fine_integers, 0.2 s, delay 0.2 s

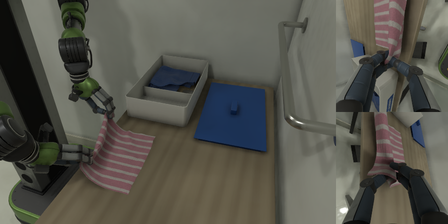R 397 -241 57, 55 63 -55, 70 1 71, 0, tips 0 -1 144, 12 3 146, -12 3 147. L 359 -49 72, 66 -4 -75, -75 -2 -66, 0, tips 0 -3 142, 12 -5 147, -12 2 143. Base. Camera 785 -626 574, -28 76 -58, 94 34 -1
39674,-24119,5733,15913,21740,14458,0,0,-57,14379,1151,341,14635,-1152,276,14743,35939,-4897,7238,-18197,18048,-7328,0,0,-284,14225,1152,-539,14721,-1152,204,14344,0,0,0

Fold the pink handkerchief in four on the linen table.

37778,-24179,4893,15956,21771,14409,0,0,2981,12097,1151,-2297,13019,-1152,-2623,12870,33596,-4906,5790,-18329,18179,-7119,0,0,-2913,12214,1152,2317,12961,-1151,2047,13170,1,-10,2
